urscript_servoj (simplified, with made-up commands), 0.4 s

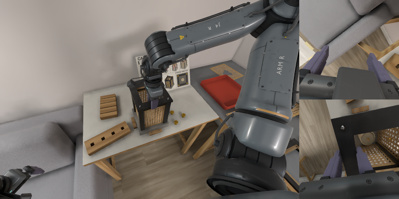R joints -2 130 6 129 -64 32 -87, 348 -397 249, 0 0 -100, 73 -68 0, 36. L joints 39 -11 -6 83 -12 -108 23, 638 95 127, 25 -7 -96, 0 -100 7, 94. Torso joints 411. Base. Head -63 48. Camera 196 -70 682, 30 -59 -75, -89 -46 0
right: servoj([-0.0436, 2.2691, 0.1087, 2.2464, -1.1174, 0.5498, -1.5256])
right: rq_move(159)
left: servoj([0.6863, -0.1982, -0.1023, 1.4447, -0.2137, -1.8899, 0.4014])
left: rq_move(0)
set_torso([0.411])
set_base([0.000, 0.000, 0.0000])
set_head([-1.0974, 0.8465])

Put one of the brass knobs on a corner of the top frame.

right: servoj([-0.0383, 2.2720, 0.1101, 2.2461, -1.1200, 0.5542, -1.5262])
right: rq_move(118)
set_base([0.000, 0.000, -0.0001])
